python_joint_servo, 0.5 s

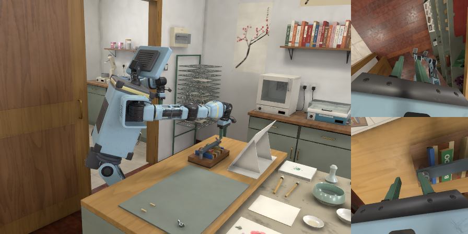R joints 106 3 -79 24 79 -91 77, 674 -153 124, -1 0 -100, -83 -56 0, 46. L joints 123 71 -84 131 105 -101 62, 342 308 240, 0 0 -100, 1 -100 0, 30. Torso joints 462. Base. Camera -267 -1772 742, 32 91 -26, 94 -33 4
right.servo_j([1.845, 0.044, -1.387, 0.416, 1.384, -1.587, 1.343])
right.gripper.move(0.046)
left.servo_j([2.142, 1.244, -1.473, 2.294, 1.839, -1.759, 1.087])
left.gripper.move(0.030)
torso.move(0.462)
base.move(0.000, 0.000, 0.000)

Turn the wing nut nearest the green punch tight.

right.servo_j([1.818, 0.275, -1.426, 0.901, 1.432, -1.609, 1.344])
left.servo_j([2.140, 1.246, -1.474, 2.295, 1.838, -1.757, 1.086])
